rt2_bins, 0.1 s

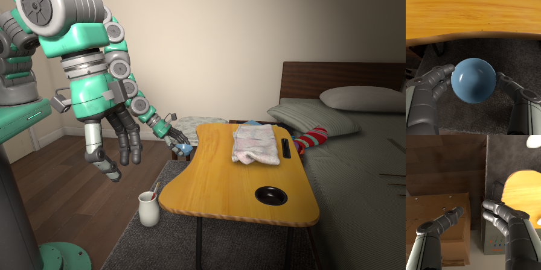R 660 -460 456, 21 -5 -98, 22 98 0, 34, tips 0 -26 145, 12 25 146, -12 25 147. L 732 109 212, 70 -11 -71, -15 -99 0, 69, tips 0 46 145, 12 -41 147, -12 -39 147. Camera 782 -837 661, 3 92 -38, 100 -4 -1

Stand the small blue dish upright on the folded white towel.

0 128 128 128 128 128 128 185 128 128 128 128 128 128 128 128 128 131 128 145 128 128 128 144 128 128 128 128 128 128 128 128 128
